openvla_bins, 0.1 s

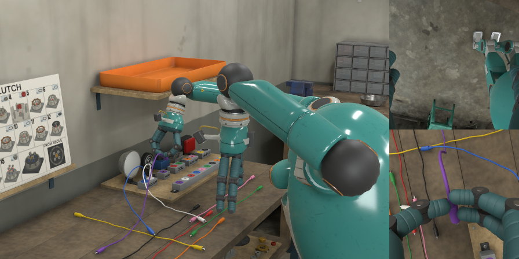R -106 89 1779, -27 96 -8, -77 -17 61, 2, tips 0 -12 130, 12 3 130, -12 10 132. L 80 130 1146, 0 96 26, 25 -26 93, 126, tips 0 75 145, 12 -74 147, -12 -74 147. Base. Camera 752, 0 -96 -26

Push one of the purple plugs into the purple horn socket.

128 109 120 113 133 144 0 128 128 128 128 128 128 128 128 128 128 128 128 128 128 128 255 128 128 128 128 128 128 128 128 128 128 128 128
